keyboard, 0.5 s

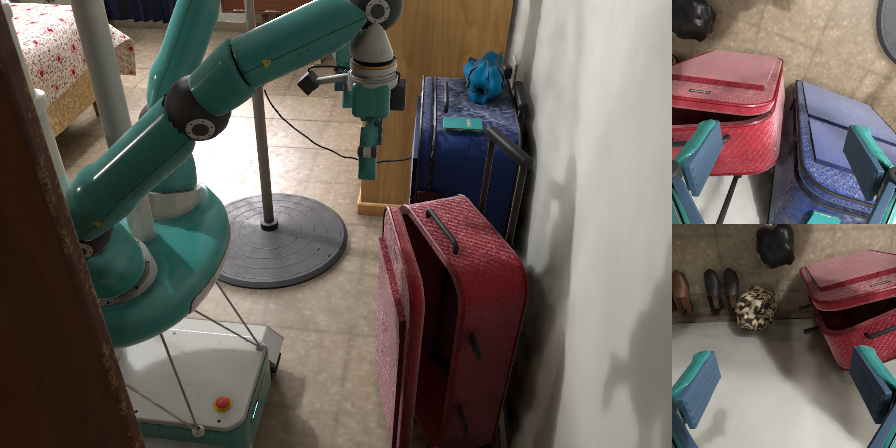R 48 460 803, 0 100 0, 14 0 99, 96. L 11 550 1234, -4 100 -5, -17 4 99, 91. Camera 1420, -1 58 81, 100 1 0

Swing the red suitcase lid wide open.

L> d32 f49 s80 k3 q19 j3 x4
